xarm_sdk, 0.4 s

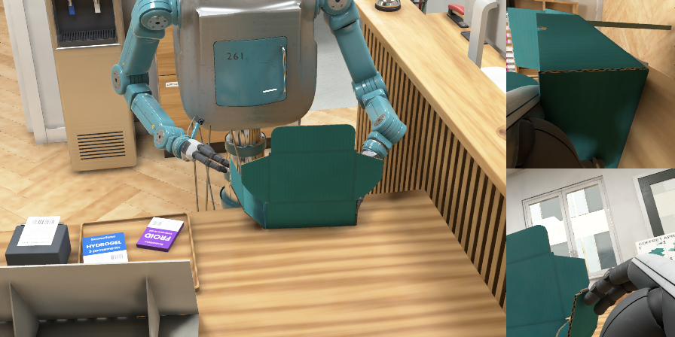R 353 -104 900, 51 80 -32, 80 -30 52, 57, tips 15 11 124, 21 83 125, 4 83 125. L 491 197 829, 69 -8 -72, 7 100 -4, 3, tips 11 -41 122, 20 -59 124, 4 -60 124. Base. Camera 2027 -306 1913, -84 14 -52, 17 99 -1
right.set_servo_cartesian([353.4, -103.8, 900.0, 121.7, -52.5, 121.5])
right.set_gripper_position(506)
right.move_thumb(15.2, 10.8, 124.4)
right.move_index(21.3, 83.0, 125.2)
right.move_middle(4.0, 83.0, 125.3)
left.set_servo_cartesian([491.5, 196.9, 829.3, -176.9, 44.0, 178.1])
left.set_gripper_position(30)
left.move_thumb(11.1, -41.3, 121.5)
left.move_index(19.9, -58.9, 123.7)
left.move_middle(3.9, -60.5, 123.9)
base.move(0.0, 0.0, 0.0)

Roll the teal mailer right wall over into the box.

right.set_servo_cartesian([357.4, -137.3, 892.8, 117.5, -34.5, 125.8])
right.set_gripper_position(533)
right.move_thumb(15.3, 9.0, 124.3)
right.move_index(21.3, 84.4, 125.1)
right.move_middle(4.0, 84.4, 125.3)
left.set_servo_cartesian([490.9, 197.4, 816.3, -177.4, 43.1, 177.4])
left.set_gripper_position(0)
left.move_thumb(18.8, -64.5, 110.3)
left.move_index(19.9, -42.7, 117.2)
left.move_middle(4.6, -52.3, 120.7)
base.move(-0.1, 0.0, 0.0)
